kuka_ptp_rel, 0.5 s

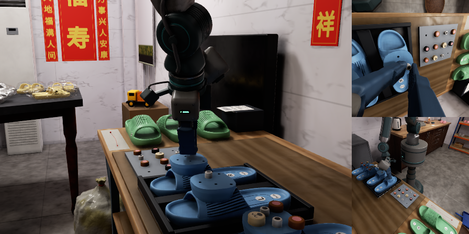R joints -37 43 111 59 21 -19, 436 404 109, 0 39 -92, -1 92 39, 10. Torso joints 264. Camera 489 -287 322, -11 97 -22, 99 11 0

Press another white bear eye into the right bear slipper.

PTP_REL {A1 0.02, A2 1.26, A3 -0.31, A4 2.14, A5 -0.46, A6 -2.31}
GRIP(8.5)
